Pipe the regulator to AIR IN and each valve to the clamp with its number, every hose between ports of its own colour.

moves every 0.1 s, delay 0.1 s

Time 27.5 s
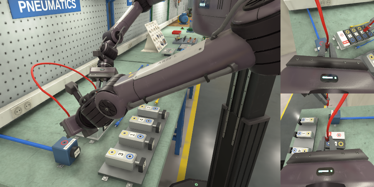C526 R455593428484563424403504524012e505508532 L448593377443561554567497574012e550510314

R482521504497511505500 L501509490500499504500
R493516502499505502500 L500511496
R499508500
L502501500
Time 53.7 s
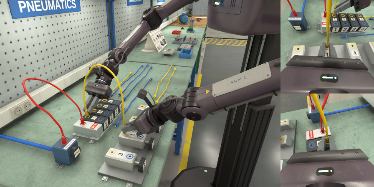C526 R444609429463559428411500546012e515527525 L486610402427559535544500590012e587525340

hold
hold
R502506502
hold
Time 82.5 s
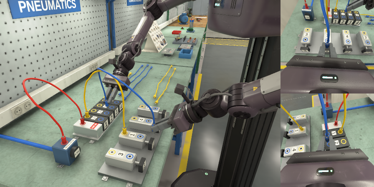C526 R464602434466558426409500541012e517518539 L511602393424559529535500594012e599515325

R491505478497500501500 L478507510
R492507480498500501500 L481509509
R495508488499500501500 L488509506500500499500
R499508495499500501500 L496508504
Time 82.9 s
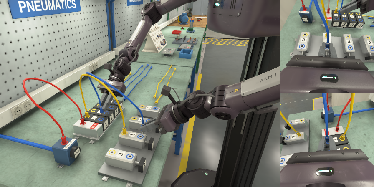C526 R460605425466555424409500541012e515522531 L501606396424559529535500594012e592519328

R501508499 L500507502
R502507500 L502507501
R501508502501500500500 L502508499499500500500
R502508503502500499500 L502507499499500499500
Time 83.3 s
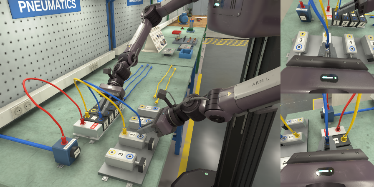C526 R460609424465554423409500541012e516524529 L501609397425559528535500594012e590521329

R502508503 L502506499
hold
hold
hold
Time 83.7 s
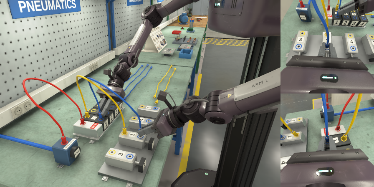C526 R460610424465554424409500541012e516525528 L501610397424559529535500594012e590521330

hold
hold
hold
R502508503 L503507499498500498500
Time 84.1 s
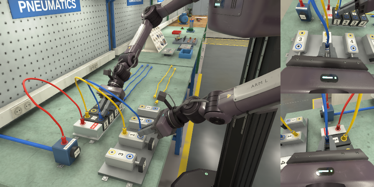C526 R460610424465554424409500541012e516525528 L501610397425559529535500594012e590522330

R502511504503500499500 L504510498
R503515504504501499500 L504514498498500497500
R503519505505501498500 L505517497498500495500
R503523506506500497500 L506520496497500494500
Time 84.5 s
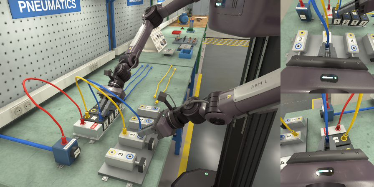C526 R460610424464554424409499542012e516525527 L501611397424559528535501594012e589522330

R503527507506500496500 L507524496
R503526508 L507523495497500494500
hold
hold
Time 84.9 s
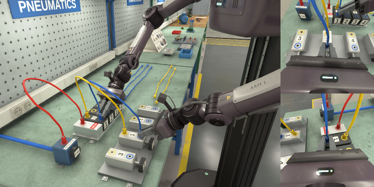C526 R460611424464554424409499542012e516526526 L501612397424559528535501594012e589523331

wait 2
R502515505505500498500 L505513497498500496500
R502507503502500499500 L503507499499500498500
R501502501501500500500 L502502500499500499500
R501498500500500500500 L501498501500500500500
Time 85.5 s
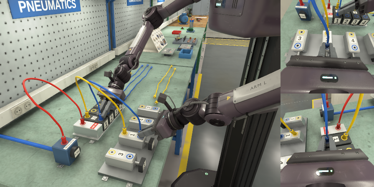C526 R460611424464553423409499542012e516526527 L501612397424559528535501594012e590523330

R501497500
hold
L501497501
hold
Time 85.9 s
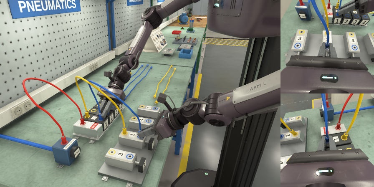C526 R460611424465554423409499542012e516526528 L501612397424559528535501594012e590523330

hold
R502498501 L502499501
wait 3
R502499501500500500510 L502499501500500500510
hold
hold
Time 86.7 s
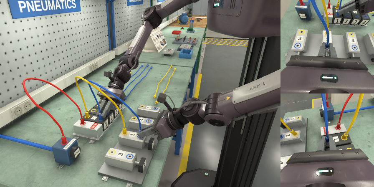C526 R460611424464554424409499542012e516526528 L501612397424559528535501594019e590523330

hold
hold
hold
R502498503 L503498499
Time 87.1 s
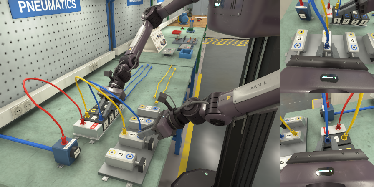C526 R460611425464554424409499542022e516526528 L501612397424559528535501594022e590523330

R505493510 L510492496
R510486522503499500500 L521485494498502498500
R516478539508498499500 L535476493495505494500
R518473551515496497500 L542472497492509489500
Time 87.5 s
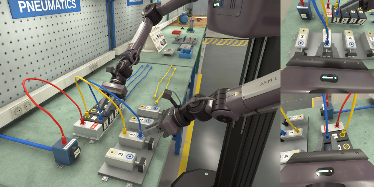C526 R463605434466558426409498540022e518519539 L510605395428563528538502592022e597516325

R518475558523492496500 L541474505488514484500
R517479561528489494500 L534479513486518480500
R515485561529488493500 L524486519485520479500
R514491561528486493500 L513491524485521480500
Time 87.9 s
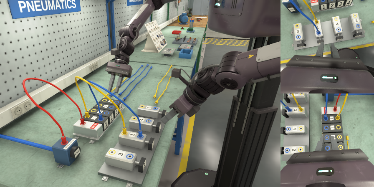C526 R471596460480584450404491525022e520501551 L525596400455585529561505579022e596506322

R515496561526485492500 L500496530486522481500e422501526
R515499556522486493500 L491500533487520483500
R512502542516489495500 L488502528491514487500
R509502526510493496500 L490501520495509492500
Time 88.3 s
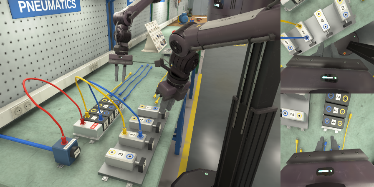C526 R476596483495597477400495503022e520495553 L521596412485597521581500558022e566506335

R505500510 L497500508
R503499501
L502500498500500500500
hold
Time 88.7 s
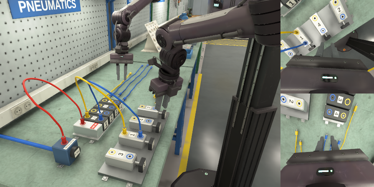C526 R477596486497598480400497500022e520495552 L520596414489597520584498555022e562506338

hold
hold
hold
B502499495
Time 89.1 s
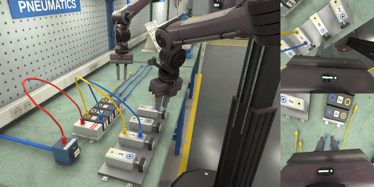C526 R476596486497598480400497500022e520495552 L520596415489597520584498555022e561506338

B505496485
B510492471
B514488459
B518484448
